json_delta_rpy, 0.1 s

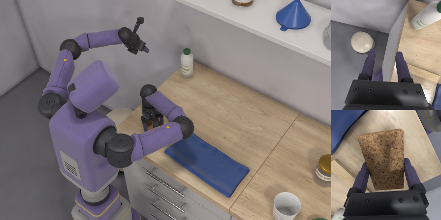R 317 -66 70, -9 -14 -99, -85 53 0, 61. L 544 170 209, 57 6 -82, 10 -99 0, 37. Camera -480 -806 1438, 50 42 -76, 61 -79 -3

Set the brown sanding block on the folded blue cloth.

{"right": {"position": {"x": 2.4, "y": -22.7, "z": 3.7}, "rotation": {"roll": 0.1, "pitch": -0.1, "yaw": 2.9}, "grip": 0.76}, "left": {"position": {"x": -0.3, "y": -0.4, "z": 0.2}}}
